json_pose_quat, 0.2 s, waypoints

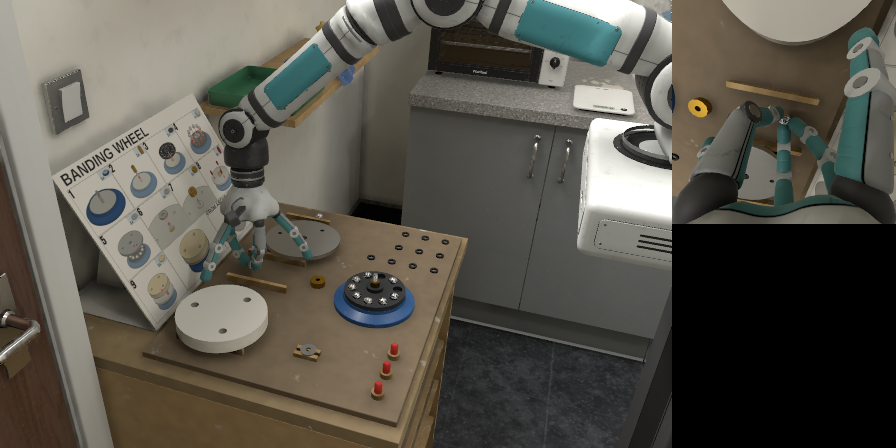R 702 102 896, -8 15 -99, 73 -67 -16, 12, tips 0 -14 146, 98 -32 140, 8 11 146, -8 11 146, -98 -32 140. Base. Camera 231 990 1562, 28 -81 -51, -94 -34 2
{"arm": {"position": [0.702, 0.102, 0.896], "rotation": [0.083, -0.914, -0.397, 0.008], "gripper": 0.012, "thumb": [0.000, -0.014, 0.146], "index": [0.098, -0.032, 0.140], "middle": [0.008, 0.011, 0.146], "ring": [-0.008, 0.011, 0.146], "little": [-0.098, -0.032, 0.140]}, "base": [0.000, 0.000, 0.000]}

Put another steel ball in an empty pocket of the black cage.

{"arm": {"position": [0.673, 0.097, 0.920], "rotation": [0.085, -0.913, -0.399, 0.008], "gripper": 0.000, "thumb": [0.000, -0.009, 0.145], "middle": [0.006, 0.009, 0.145], "ring": [-0.006, 0.009, 0.145], "little": [-0.098, -0.031, 0.140]}, "base": [0.000, 0.001, 0.000]}
